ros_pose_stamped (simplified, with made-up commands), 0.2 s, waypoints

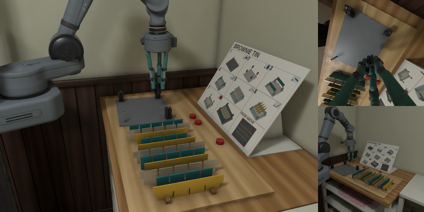R 526 -42 121, 1 0 -100, 67 74 1, 26. Base. Camera -9 -873 470, 50 77 -41, 84 -54 0
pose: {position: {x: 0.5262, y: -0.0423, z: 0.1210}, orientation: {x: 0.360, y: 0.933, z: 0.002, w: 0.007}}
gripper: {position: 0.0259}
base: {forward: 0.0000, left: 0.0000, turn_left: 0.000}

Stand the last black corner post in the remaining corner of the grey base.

pose: {position: {x: 0.4734, y: -0.0521, z: 0.1210}, orientation: {x: 0.223, y: 0.975, z: 0.001, w: -0.003}}
gripper: {position: 0.0164}
base: {forward: 0.0000, left: 0.0001, turn_left: 0.000}
